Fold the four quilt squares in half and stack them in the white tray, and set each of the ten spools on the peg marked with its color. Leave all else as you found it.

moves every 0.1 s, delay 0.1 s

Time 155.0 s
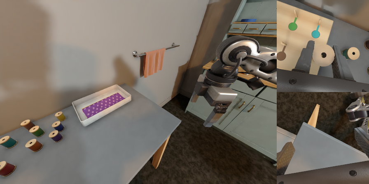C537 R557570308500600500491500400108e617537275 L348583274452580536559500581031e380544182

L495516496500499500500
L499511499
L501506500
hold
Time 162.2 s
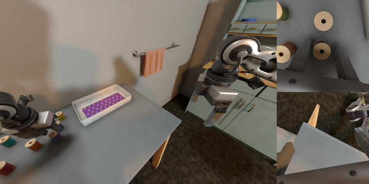C537 R557569308500600500491500400108e617536275 L407596303492596526596501527043e369534231

L500505499500500499500
L500506499
L499506500
L500506500
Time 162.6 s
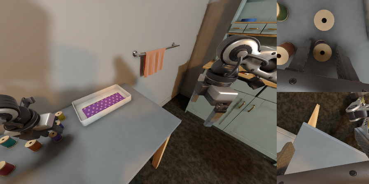C537 R557569308500600500491500400108e617536276 L407598303493596526596500527043e369534231

L500506500
L500505500
L500505500
L500506499
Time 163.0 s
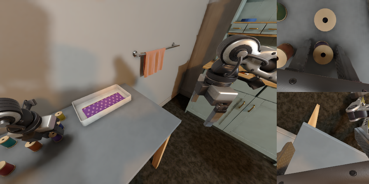C537 R557569308500600500491500400108e617536276 L407601303493596526596500527043e369535231

L500506499
L500505500
L500504500
hold
